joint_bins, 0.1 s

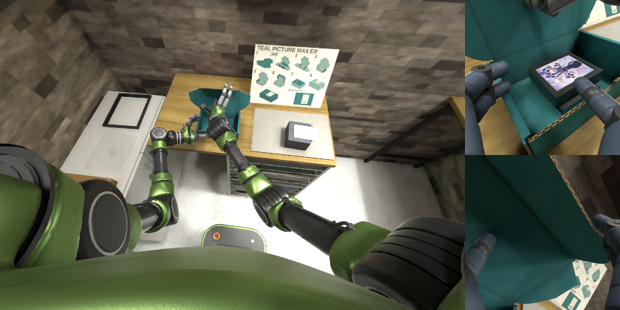R joints -39 24 71 -27 -37 68, 721 141 198, 99 -4 10, -10 -53 84, 113, tips 0 -64 146, 12 62 147, -12 71 144. L joints 22 9 77 73 -92 -4, 631 220 80, 85 -48 -23, -52 -84 -17, 71, tips 0 45 145, 12 -44 146, -12 -44 146. Torso joints 729. Base. Camera 92 9 815, 46 6 -89, 13 -99 0

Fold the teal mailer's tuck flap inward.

127 130 122 122 136 148 220 128 129 128 128 128 128 128 128 128 128 128 128 128 128 128 147 128 128 128 128 128 128 128 128 128 128 128 128 128
